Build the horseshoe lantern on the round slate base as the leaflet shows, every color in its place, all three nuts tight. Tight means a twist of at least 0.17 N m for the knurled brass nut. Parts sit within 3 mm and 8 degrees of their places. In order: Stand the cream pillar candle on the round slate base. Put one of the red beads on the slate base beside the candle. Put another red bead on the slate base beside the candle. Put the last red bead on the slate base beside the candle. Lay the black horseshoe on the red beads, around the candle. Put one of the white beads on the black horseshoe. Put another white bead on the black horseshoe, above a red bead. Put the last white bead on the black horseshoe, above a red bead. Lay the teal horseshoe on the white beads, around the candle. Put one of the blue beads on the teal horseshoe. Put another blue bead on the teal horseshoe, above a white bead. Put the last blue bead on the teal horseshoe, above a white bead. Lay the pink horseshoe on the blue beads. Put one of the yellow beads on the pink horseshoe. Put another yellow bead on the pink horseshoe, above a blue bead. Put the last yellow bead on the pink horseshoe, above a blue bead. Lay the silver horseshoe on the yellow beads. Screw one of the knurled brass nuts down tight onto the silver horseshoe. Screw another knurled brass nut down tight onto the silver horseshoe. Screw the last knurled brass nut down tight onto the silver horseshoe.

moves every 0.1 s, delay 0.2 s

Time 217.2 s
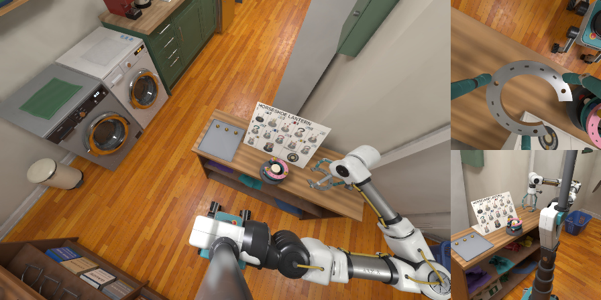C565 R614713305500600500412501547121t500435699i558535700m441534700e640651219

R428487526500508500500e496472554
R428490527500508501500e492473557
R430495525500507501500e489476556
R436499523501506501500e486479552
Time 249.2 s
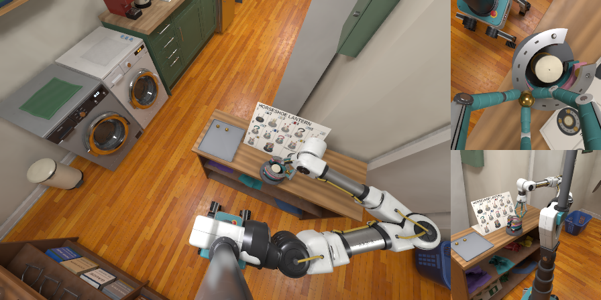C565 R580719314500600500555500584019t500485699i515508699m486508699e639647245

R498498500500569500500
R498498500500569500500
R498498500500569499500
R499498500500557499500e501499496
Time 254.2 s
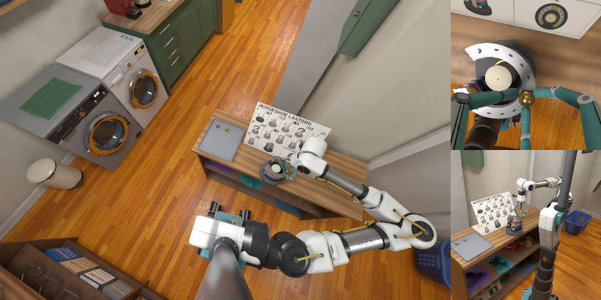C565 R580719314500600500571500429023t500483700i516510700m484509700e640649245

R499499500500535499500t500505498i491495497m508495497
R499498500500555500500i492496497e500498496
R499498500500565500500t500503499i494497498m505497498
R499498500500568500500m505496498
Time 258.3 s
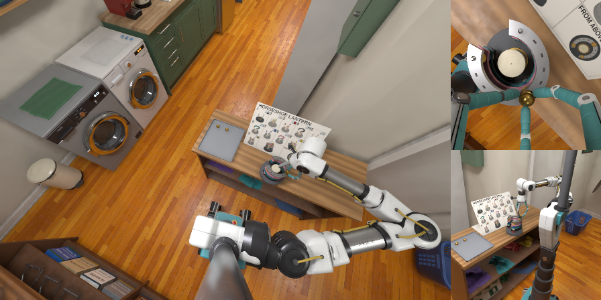C565 R580719314500600500600500507026t500481699i517510699m483509699e639646245

R499499499500430500500i501501500
R499499499500429500500e501501495
R499499499500429500500t500499500i501500500
R499498499500429500500
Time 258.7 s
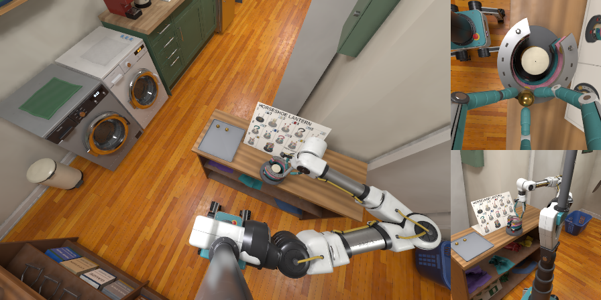C565 R580718314500600500562500579029t500479700i518511699m482510699e640647245

R499499499500429500500
R499499499500429500500
R499499500500430500500e500501497
R499499499500430500500
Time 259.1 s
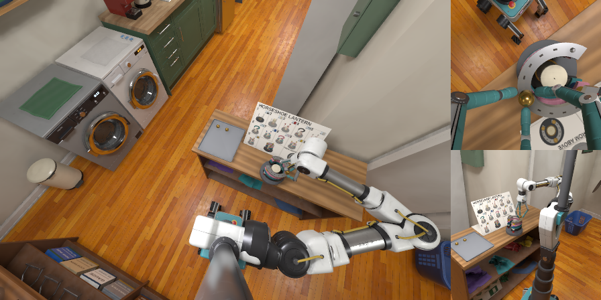C565 R580719314500600500481500598030t500478700i519511700m482510699e640648244

R499499500500429500500
R499498500500429500500
R499498500500429499500e500501499
R499499500500429499500
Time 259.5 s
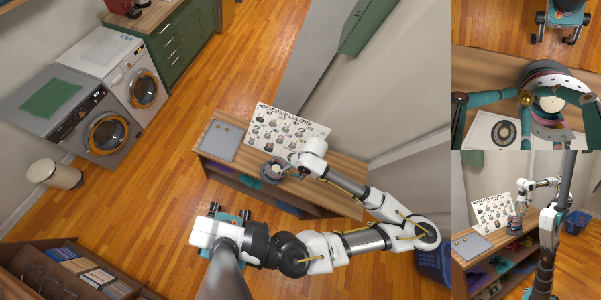C565 R580718314499600500413500550030t500478700i519511700m482510699e640647244

R498499500500429500500
R498500499500429500500e500502498
R498499500500430500500
R498499500501430500500
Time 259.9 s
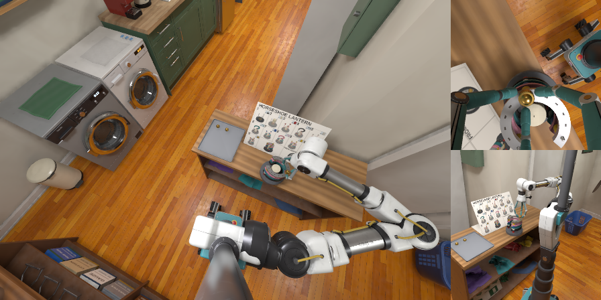C565 R581718314500600500406500467030t500478700i519511700m482510699e640648245

R498500499500429500500
R499500499500429500500e500501496
R498499499500429500500
R498499500501430500500
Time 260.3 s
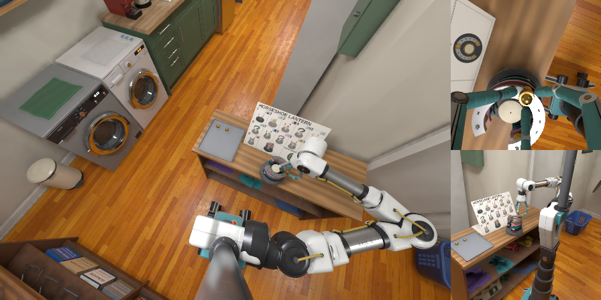C565 R580719314500600500463500407030t500478700i519511700m482510699e640649245

R498499499500429500500
R498499499500433500500e501502496
R498499499500453500500
R498499499500476500500
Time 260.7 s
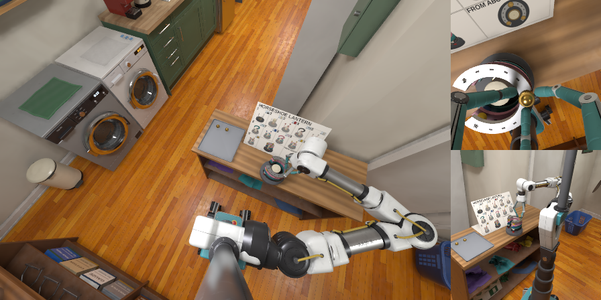C565 R580719314500600500546500411030t500478700i519511700m482510699e640649245

hold
hold
hold
Rt500503500i497499500m502499500
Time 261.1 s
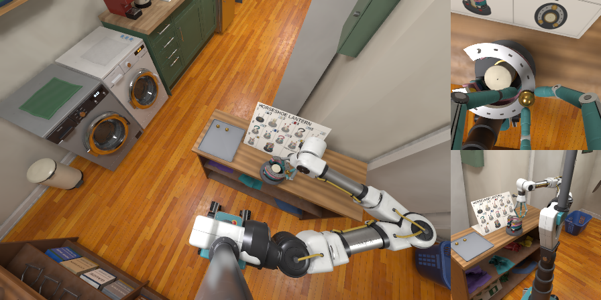C565 R580719314500600499571500430030t500478700i519511700m482510699e640649245

Rt500505500i496497500m504498500
Rt500505500i496497500m504498500
Rt500505500i496497500m504498500
Rt500504499i495497499m504498499
Rt500509497i488493496m511494496
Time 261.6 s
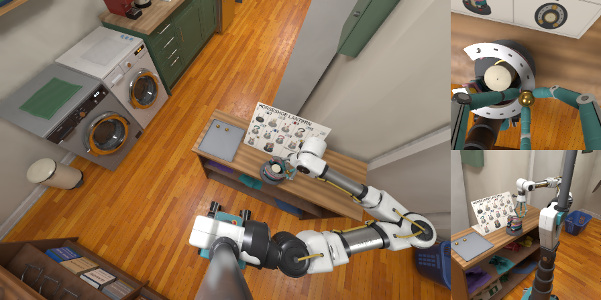C565 R580719314500600500571500429021t500483700i515509700m485508700e640649245

Rt500514494i482490492m517490492
Ri481489491m518490492
hold
Rt500512496i483491493m516491494
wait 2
R499498500501504500500
R499498500501524500500
R499498500500547500500
R499498500500564500500e500498496
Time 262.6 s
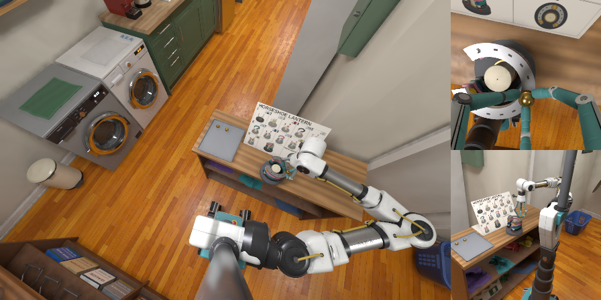C565 R580719314500600500569500427018t500485698i514508699m487508699e640649245

R499498500500570500500
R499498499500572499500t500513495i480492492m518488492
R499498499500572500500t500515495i477490491m520486491
R499498499500572500500t500517494i474489489m522485489e500499496
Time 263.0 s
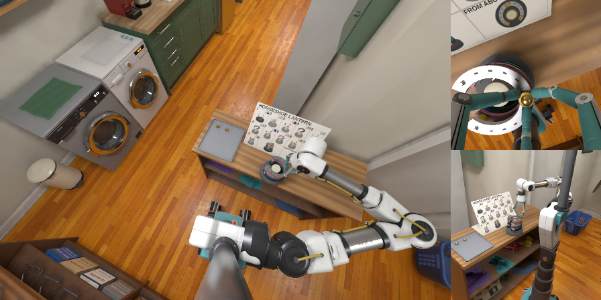C565 R580719314500600500502500400018t500485698i515507699m487509699e640649245

R499498499500572500500t500518494m523484489
R499498498500572499500
R499498499500572500500
R498498498500572500500e500499496
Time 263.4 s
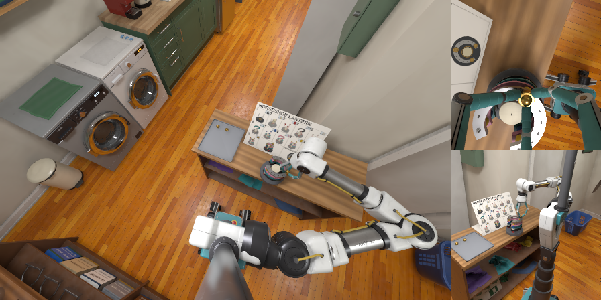C565 R580719314500600500424500435018t500485698i514507699m487508699e640649245

R498498498500572500500t500517494i473490489
R498498498500572500500
R498498499500571500500e500499497
R498498499500563500500i473492489m522483489
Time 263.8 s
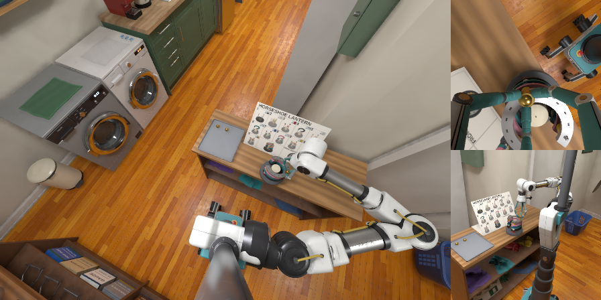C565 R580719314500600500401500515018t500485698i514506699m487509699e640648244

R498498499500553500500
R498498499500546500500i471495489m520479489
R498498499500543500500
R498498499500543500500i470497489m519477489e500497496
